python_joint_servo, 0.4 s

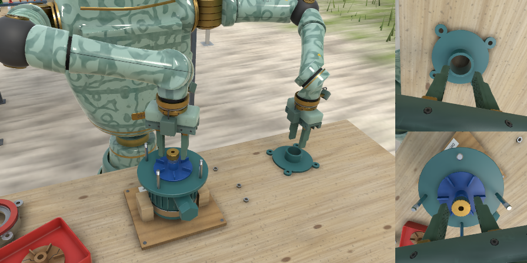R joints 113 11 -106 94 -103 91 -94, 458 -4 194, 0 0 -100, 56 83 0, 42. L joints 102 79 -114 112 107 -84 -32, 400 416 79, 1 0 -100, 100 -1 1, 39. Torso joints 310. Base. Camera 1072 -221 720, -74 34 -58, 39 92 4
right.servo_j([1.978, 0.193, -1.852, 1.634, -1.794, 1.592, -1.642])
right.gripper.move(0.042)
left.servo_j([1.778, 1.385, -1.981, 1.959, 1.860, -1.467, -0.565])
left.gripper.move(0.039)
torso.move(0.310)
base.move(0.000, 0.000, 0.000)

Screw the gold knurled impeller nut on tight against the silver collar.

right.servo_j([2.006, 0.180, -1.885, 1.629, -1.751, 1.559, -2.527])
